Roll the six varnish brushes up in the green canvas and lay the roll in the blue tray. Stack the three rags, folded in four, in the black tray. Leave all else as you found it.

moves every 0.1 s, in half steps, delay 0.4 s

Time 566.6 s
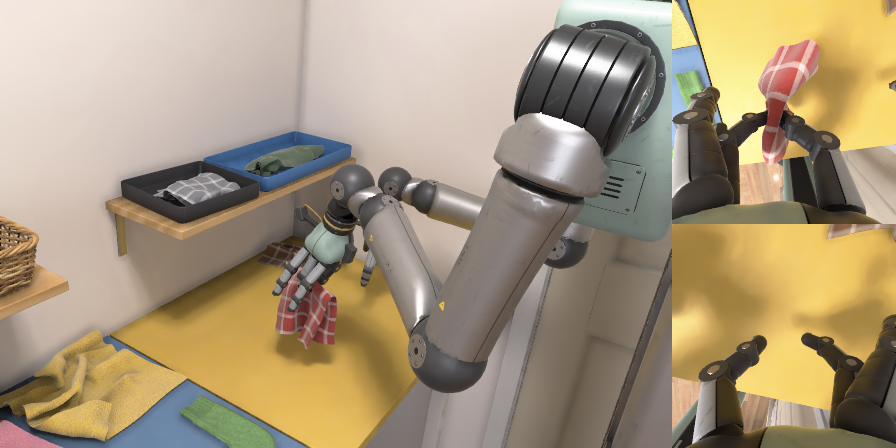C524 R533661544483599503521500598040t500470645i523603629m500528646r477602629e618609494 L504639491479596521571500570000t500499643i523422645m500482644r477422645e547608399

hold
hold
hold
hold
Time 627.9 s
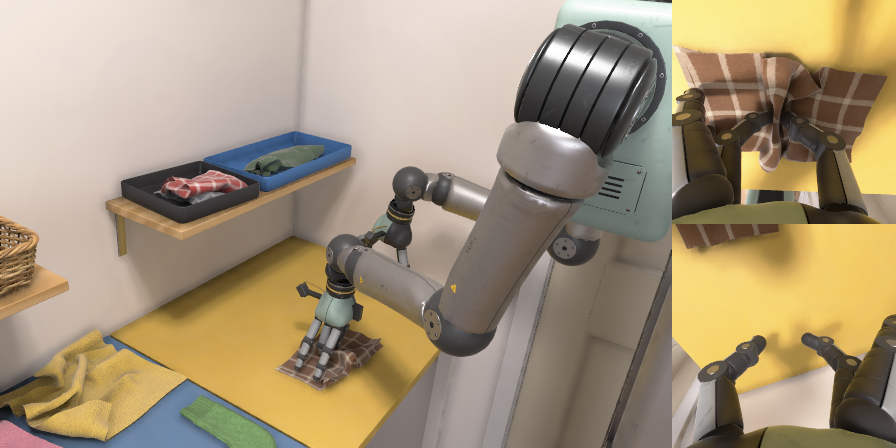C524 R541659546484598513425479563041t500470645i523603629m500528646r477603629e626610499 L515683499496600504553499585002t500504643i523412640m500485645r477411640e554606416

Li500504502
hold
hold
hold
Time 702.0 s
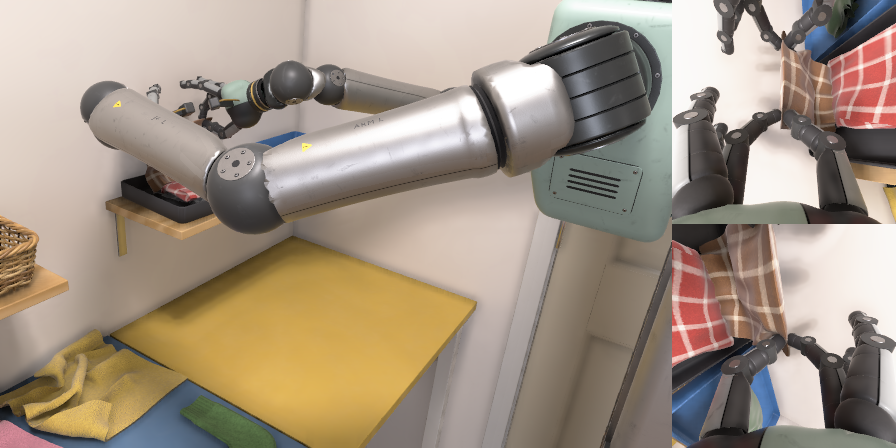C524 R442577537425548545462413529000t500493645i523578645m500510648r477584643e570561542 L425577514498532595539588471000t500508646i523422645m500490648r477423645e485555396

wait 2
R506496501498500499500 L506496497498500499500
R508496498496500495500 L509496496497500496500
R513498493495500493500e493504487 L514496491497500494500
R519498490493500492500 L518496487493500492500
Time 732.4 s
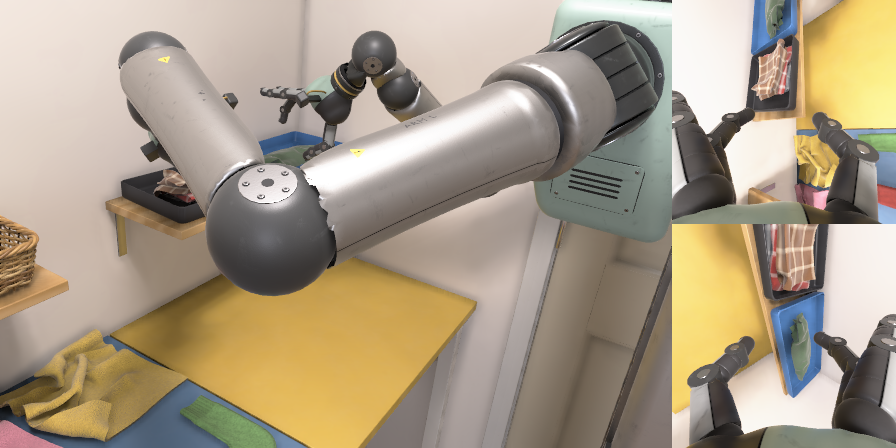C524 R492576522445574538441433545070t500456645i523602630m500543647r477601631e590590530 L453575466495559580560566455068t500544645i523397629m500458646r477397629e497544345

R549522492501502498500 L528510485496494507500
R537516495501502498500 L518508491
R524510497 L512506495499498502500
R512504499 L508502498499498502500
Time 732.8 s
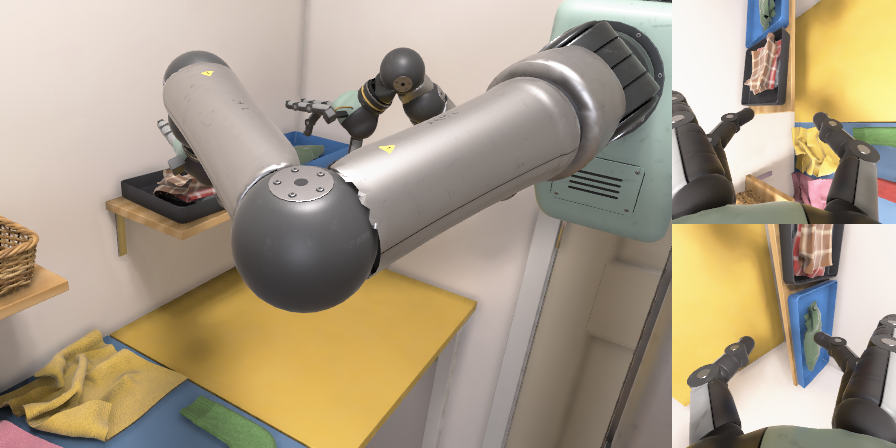C524 R505582520445574539441433545070t500455645i523602630m500543647r477601631e600593535 L461579461485560578557570457069t500544645i523397629m500457646r477397629e502540336

R504500500
hold
hold
hold
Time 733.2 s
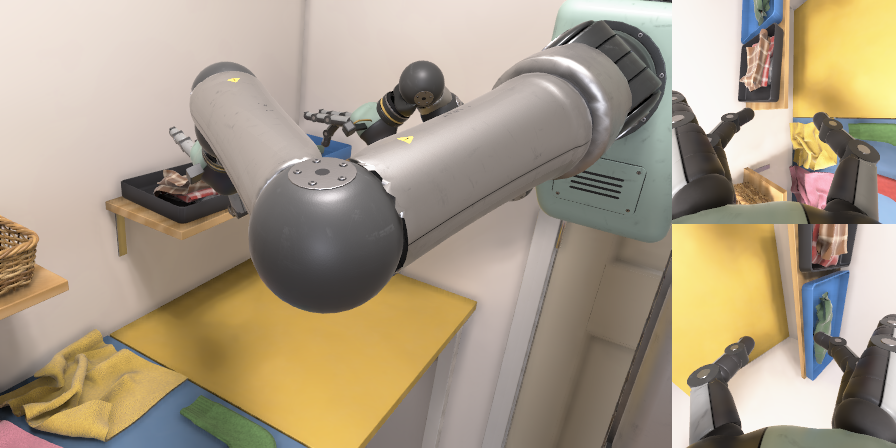C524 R511585518446574540441433545070t500455645i523602630m500543647r477601631e604593537 L464580460482561577556571457069t500544645i523397629m500457646r477397629e504539334

hold
hold
hold
hold
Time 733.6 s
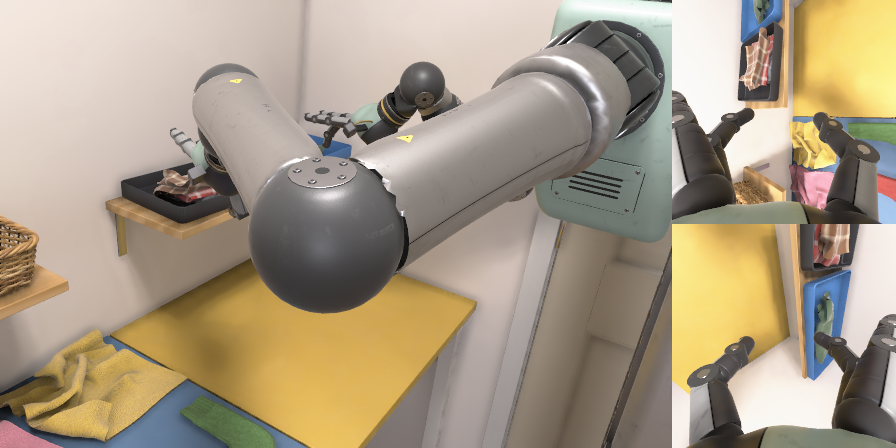C524 R511585518447574540441433545070t500455645i523602630m500543647r477601631e604593537 L464580460481561577557571458069t500544645i523397629m500457646r477397629e504538334

hold
hold
hold
hold
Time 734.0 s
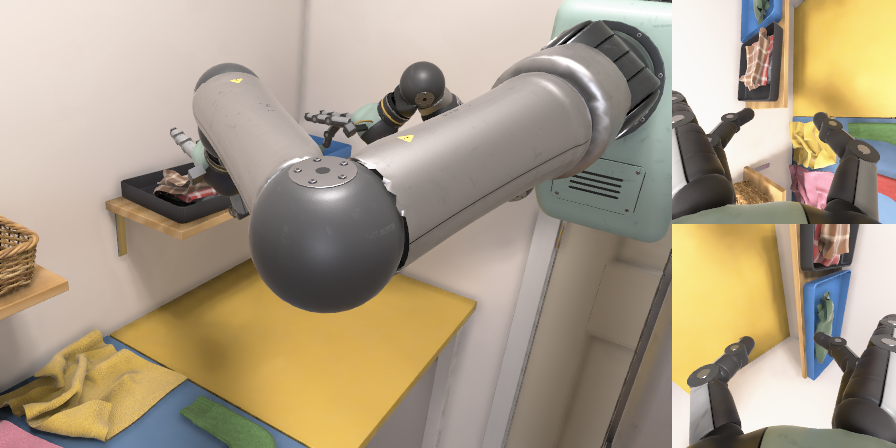C524 R511585518447574540441433545070t500455645i523602630m500543647r477601631e604593537 L464580460481561577557571458069t500544645i523397629m500457646r477397629e504538334

done
